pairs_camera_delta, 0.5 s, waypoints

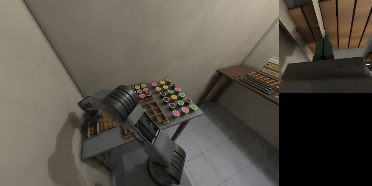R -307 199 674, 0 72 69, 94 -24 24, 1. Camera 662, 0 -72 -70

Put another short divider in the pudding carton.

position x=+76 y=-46 z=-30 rotation rx=+0.0 ry=+0.0 rz=+0.1 grip=-1
